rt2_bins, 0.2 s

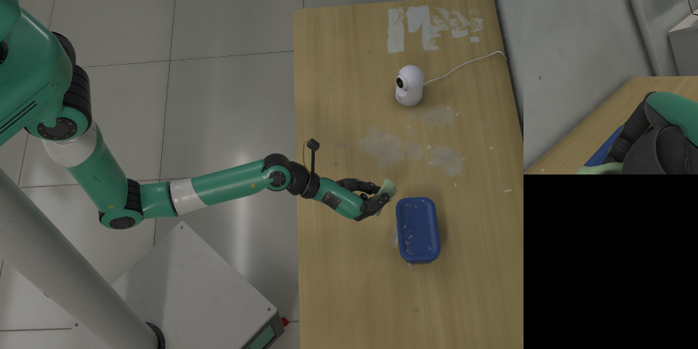R 536 -381 867, 78 -23 -58, -28 -96 0, 0, tips 23 50 152, 26 71 154, 9 56 78. Camera -73 -866 2396, 26 42 -87, 71 -70 -13

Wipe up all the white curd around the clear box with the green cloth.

0 127 130 128 127 128 130 255 128 128 128 128 128 128 128 128 128
